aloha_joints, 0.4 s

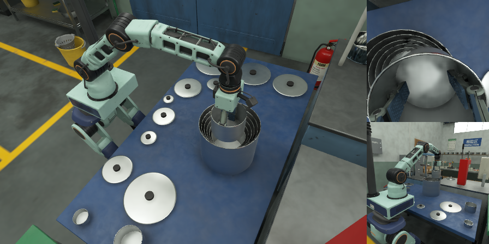R joints 4 46 13 54 -9 80 4, 665 21 270, 1 0 -100, 4 -100 0, 74. Torso joints 329. Base. Camera 866 -507 971, -39 51 -77, 85 51 -9
[0.068, 0.798, 0.219, 0.945, -0.162, 1.398, 0.071, 0.53, 0.329, 0.000, 0.000, 0.000]

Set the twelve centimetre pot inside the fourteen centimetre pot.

[0.001, 0.763, 0.235, 1.059, -0.170, 1.321, 0.096, 0.57, 0.329, 0.000, 0.000, 0.000]
